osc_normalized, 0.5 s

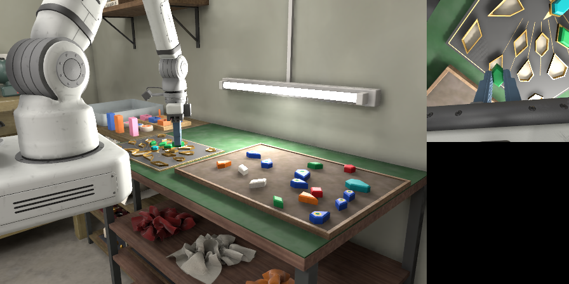R 430 212 69, 0 -1 -100, 54 84 -1, 17. Base. Camera -53 -733 355, 53 81 -27, 83 -55 -3

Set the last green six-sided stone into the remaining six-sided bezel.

[0.099, 0.461, -0.108, 0.003, -0.005, 0.096, 0.84, 0.000, 0.000, 0.000]
